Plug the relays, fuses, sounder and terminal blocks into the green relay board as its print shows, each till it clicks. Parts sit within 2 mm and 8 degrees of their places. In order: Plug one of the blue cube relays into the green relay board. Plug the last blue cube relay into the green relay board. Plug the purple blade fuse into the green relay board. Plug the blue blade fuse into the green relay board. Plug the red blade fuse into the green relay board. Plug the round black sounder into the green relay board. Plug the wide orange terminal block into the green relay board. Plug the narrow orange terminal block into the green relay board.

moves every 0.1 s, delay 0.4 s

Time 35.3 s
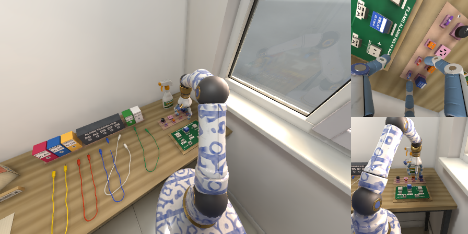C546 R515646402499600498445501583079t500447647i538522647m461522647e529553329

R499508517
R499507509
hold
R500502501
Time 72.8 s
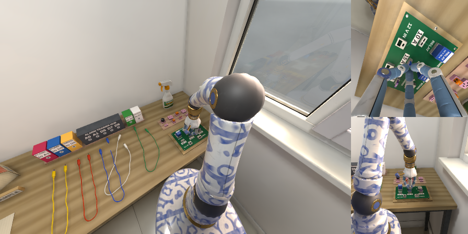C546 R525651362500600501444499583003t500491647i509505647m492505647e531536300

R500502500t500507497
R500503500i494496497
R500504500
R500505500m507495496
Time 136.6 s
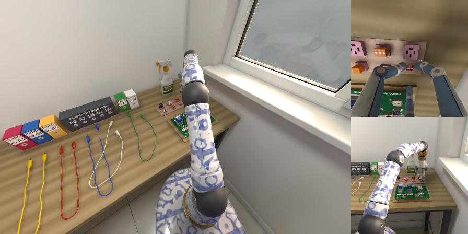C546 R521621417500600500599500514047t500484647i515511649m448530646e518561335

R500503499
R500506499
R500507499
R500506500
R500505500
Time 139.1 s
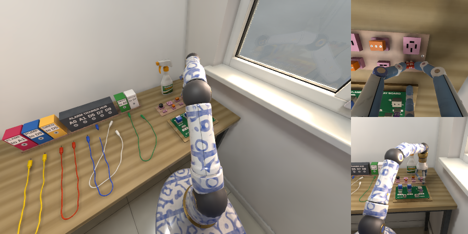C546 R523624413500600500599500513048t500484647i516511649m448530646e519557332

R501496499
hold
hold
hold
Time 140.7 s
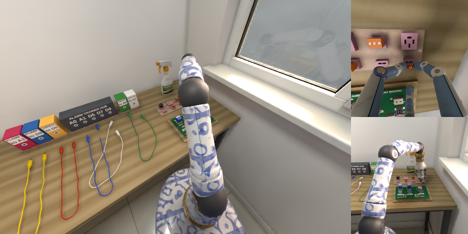C546 R524622412511599508599489508048t500484647i516511649m448530646e515552325

R500500500
R499501501500500499500
R499502501
R500502500
R501502500
R500502500
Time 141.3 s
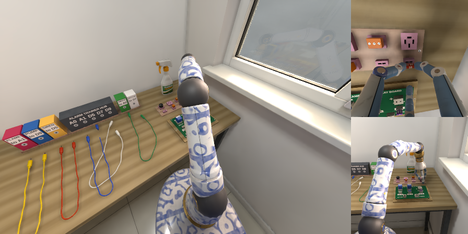C546 R524622412511599508599488508048t500484647i516511649m448530646e514552326

hold
R500501500
hold
hold
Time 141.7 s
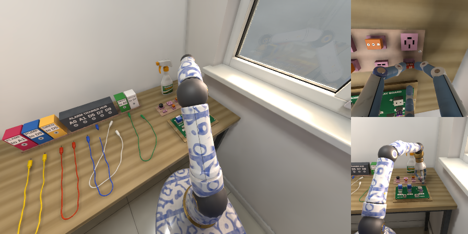C546 R524622412512599508599487508048t500484647i516511649m448530646e514552326

hold
R500501500
hold
R500501500
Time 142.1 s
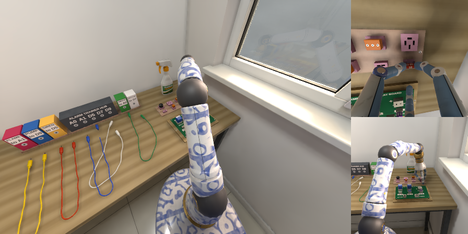C546 R523623412512599508599487508048t500484647i516511649m448530646e514552326

R500501500
Rt500498500
Rt500496500
Rt500495500
Rt500496499
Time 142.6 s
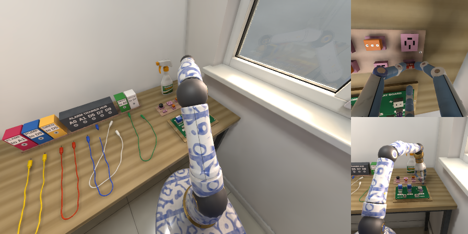C546 R523623412512599508599487508048t500484647i516511649m448530646e514553326

Rt500495498i505503500
Ri504503499
Rt500493499i504503499
Rt500495501i505503499
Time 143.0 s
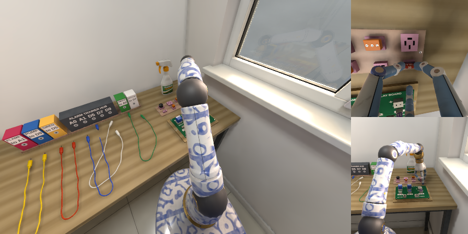C546 R523624412512599508599487508049t500480647i514509648m448530646e514553326

Rt500497501i506503500
Rt500500501i506503500
hold
Rt500501501
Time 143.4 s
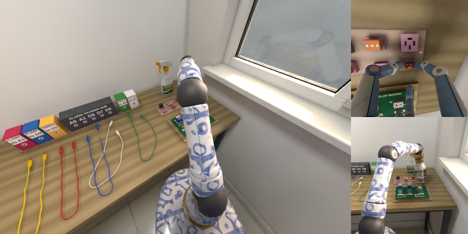C546 R523624412512599508599487508054t500476645i517511647m448530646e514553326

Ri501500500
Rt500501500
hold
hold
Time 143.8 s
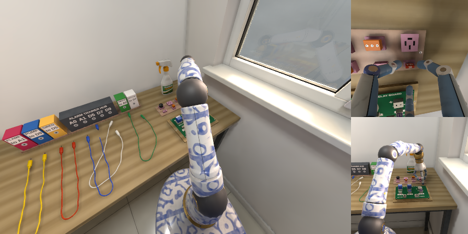C546 R523624412512599508599487508061t500473646i523515647m448530646e514553326

R500498500t500501500i498498500m505497500
R500496500m510494500
R500493500m511494500
R500491500m511494500
R501491499m510494500
R501492500500499500500m510494500
R500494500500495500500m510494500
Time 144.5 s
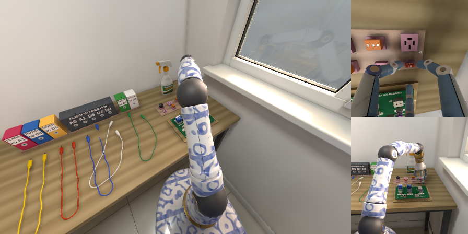C546 R523623412512599508599487508054t500474647i523513647m454527646e514553326

R499497500499491500500m510494500
R500499500499489500500m510494500
R500500501499487500500t500503499i496498498m502499499
R500500501499486500500t500509497i489494495m508495497
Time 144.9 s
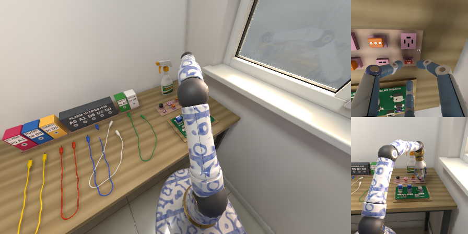C546 R524620412512599508599487509046t500474647i522513647m464521646e514552326

R500500500499485500500t500499500i501500500m503498500
R500500500498484500500t500501500i498499500m504497500
R500500501498484500500t500495502i506504503m501500502
R500500502499483500500
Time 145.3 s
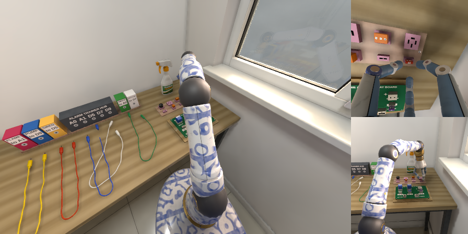C546 R523619412511599509596487524037t500475646i522512646m474515646e515552325

R500500501499483500500
R499500500498482500500
R499500501498481500500i501500500
R500500502498481500500
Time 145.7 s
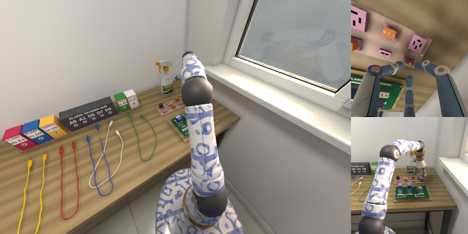C546 R523619412509599509588488545031t500477646i518511646m478513646e517551325

R500500502499481500500
R499500502499481500500
R499500501498480500500
R499500502498480500500
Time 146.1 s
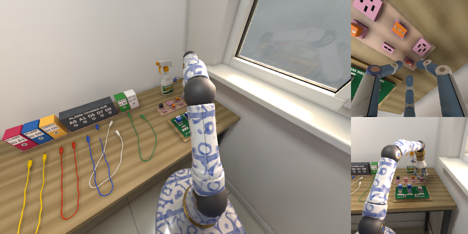C546 R523619413507599509574489567034t500475647i522513647m478513647e519551326

R500501502498480500500
R500500502498480500500
R500500502498480500500
R499500502499480500500
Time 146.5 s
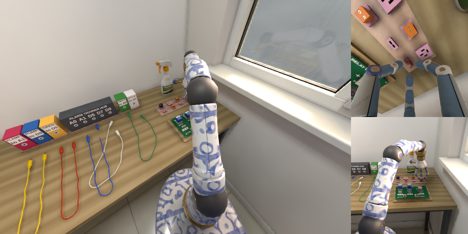C546 R522619414504600509552490585035t500475647i522513647m478513647e521552327

R499500501499481500500
R499500501498481500500
R500500501498481500500
R499500502498482500500
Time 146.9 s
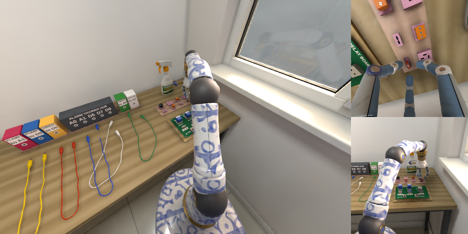C546 R522619414502600507525493596035t500475647i522513647m478513647e523553329

R500500501499482500500
R499501501499483500500
R500500501499484500500
R500500501498484500500
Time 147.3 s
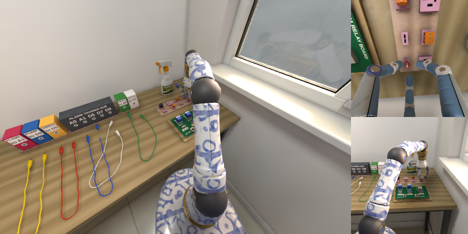C546 R522619415500600505494495600035t500475647i522513647m478513647e525555330

R500500501498485500500
R500499501499486500500
R499500500499486500500
R500500500499487500500
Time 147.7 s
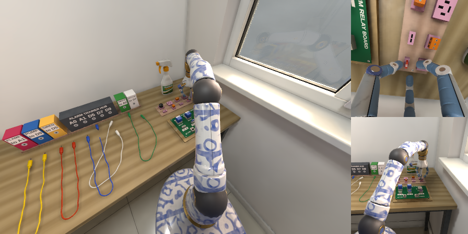C546 R522619416499600503470497595035t500475647i522513647m478513647e526556332

R500500501499489500500
hold
R500500500500498500500
hold
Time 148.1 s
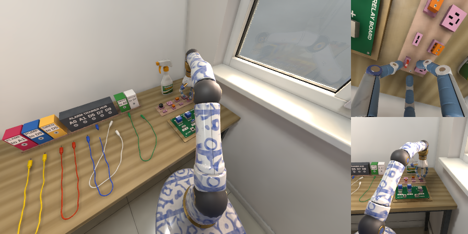C546 R522619416499600501453498588035t500475647i522513647m478513647e527558333

hold
hold
R499503500500499500500t500505500i495497500m505497500
R499507499500498500500
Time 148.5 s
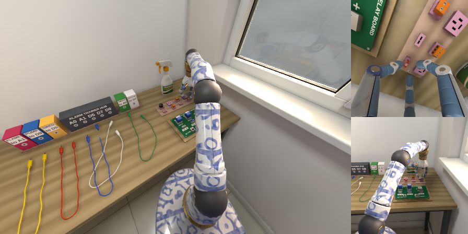C546 R522619416499600501444499583035t500475647i522513647m478513647e527558334

R499509499500498500500t500505500m505497500
R500508500t500505500i495497500m505497500
R500505500t500505500i495497500m505497500
Rt500505500i495497500m505497500
Rt500505500i495497500m505497500
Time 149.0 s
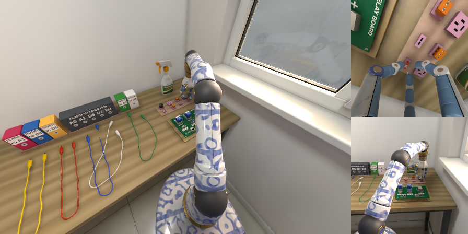C546 R521621416499600501443499582028t500478647i519511647m481511647e527558334

Rt500505500i495497500m505497500
Ri495497500m505497500
Rt500500499i495497499m505496499
Ri499499499m503498499
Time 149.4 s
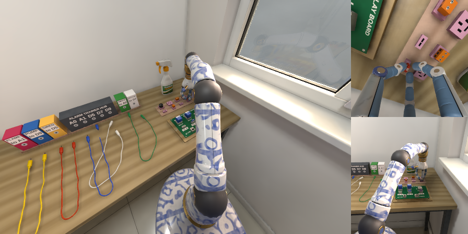C546 R521623416499600501442499582015t500485647i513508647m487508647e527558334

Rt500506497i495497497m504497497
R501500499t500511496i493495495m507496495
R501500498t500513495i490493494m509494494
R501499498
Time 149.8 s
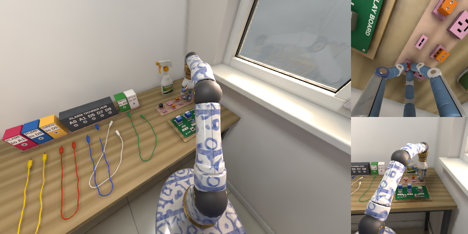C546 R521623416499600501442499582007t500486647i509505647m491505647e527558334

R501500499m507493495
Rt500509496i493492495
Rm507492495
hold
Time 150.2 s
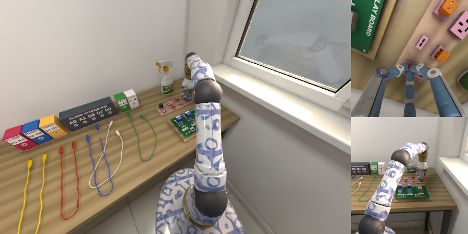C546 R522623415499600501442499582003t500488647i507505646m494505646e527558334

hold
R500495499
R500489498
R499483492t500511495i494493496m506494496
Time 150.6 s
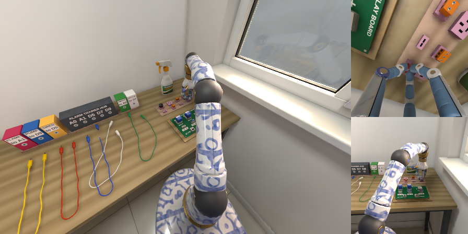C546 R522623415499600501442499582003t500487647i507504646m494504645e528557333

R497481483
R494481468i491495494m509494494
R492484456
R491487448
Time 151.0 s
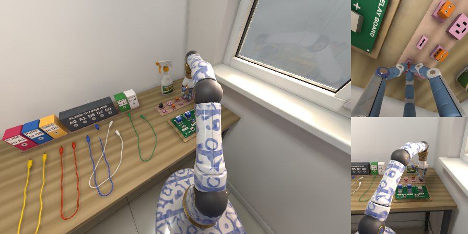C546 R522620414499600501442499582002t500487647i507504646m494504645e528557333

R490490445499501500500
R489491444
R489491444
R489491444499501500500
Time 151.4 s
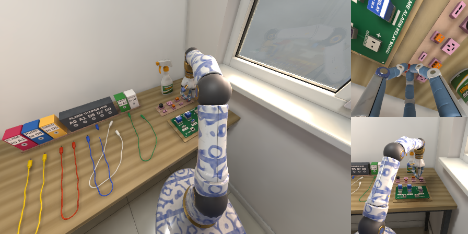C546 R520614403499600501442498582002t500488647i506504645m494504645e527547321

R489493445
R490499449
R492506457
R494515469
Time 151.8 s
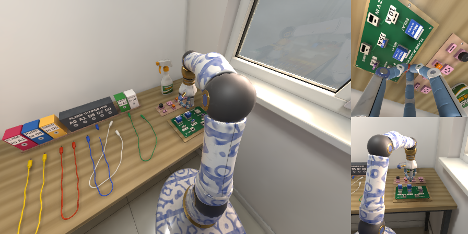C546 R515610377499600501443498582002t500488647i506505645m494504645e527535299

R496519481
R498517492499500501500
R499511497
R500505500
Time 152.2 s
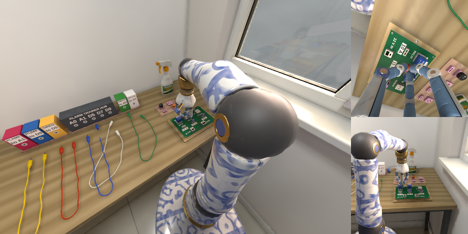C546 R512610359499600502444498583002t500488647i506505645m494504645e528531280

R500502500
R500501500
hold
hold
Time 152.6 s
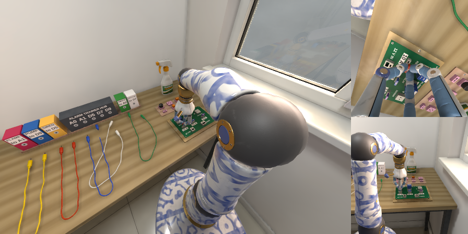C546 R511617354498600501444498583002t500488647i506505645m494504645e528531277

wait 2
R500501499501500501500
R500502498503500502500
R501503499
R501503500i492493495
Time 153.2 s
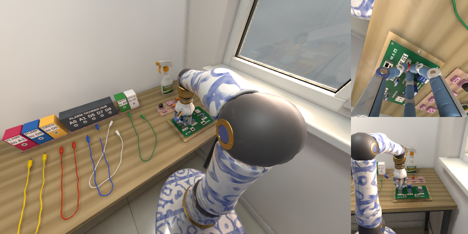C546 R511617354498600501444499583002t500488647i506505645m494504645e528531277

R500504501
R500504500i491494495m508494495
hold
hold
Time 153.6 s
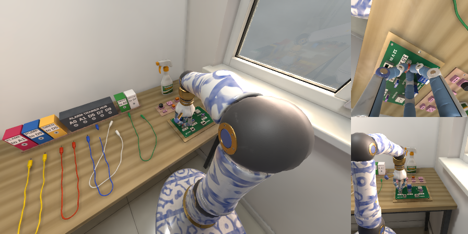C546 R511618354497600503444495583002t500488647i506504645m494504645e529531275

hold
R499502501t500516491i484490489m516490489
R499503501t500523485i475485479m524485479
R499505501t500525484i473484477m526484477
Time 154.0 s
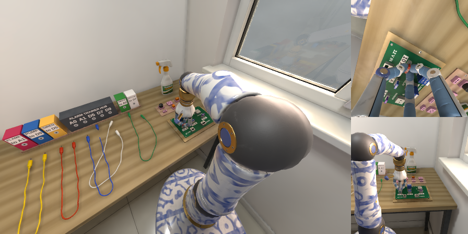C546 R511619354497600503444496583002t500488647i506504645m494504645e529531276

R499506501m526484477
R499507501i474484477
R499509501
R499511501
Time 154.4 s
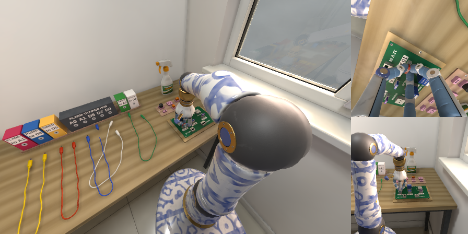C546 R511619354497600503444496583000t500489646i505504645m495504645e529531276

R499512501
R499511501
hold
hold
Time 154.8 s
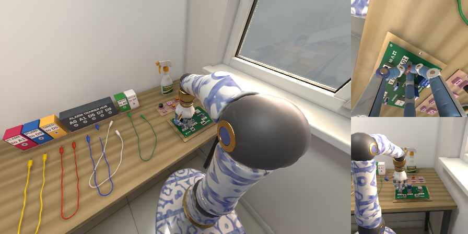C546 R511620354497600503444495583000t500490646i505504645m495504644e528531277

R500508501t500513493i486492490m514492490
R500506501t500501500i499500500m501500500
R499504501t500499500i501500500m499500500
R499503501t500499500i501501500m499501500
R499502501t500499499i501501500m498501500
R500500500t500499499i502502500m498502500
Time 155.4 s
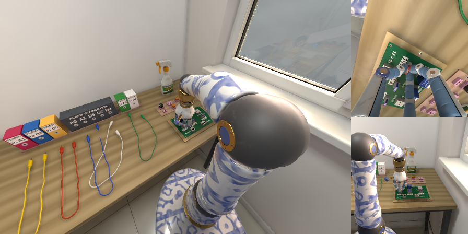C546 R511621354497600503444495583000t500489646i505504644m495503644e528531277

R500495500t500496499i506504501m494504501
R501489499t500495500i507504502m493504502
R501486499t500496500i507503502m493503502
R501487499t500499501
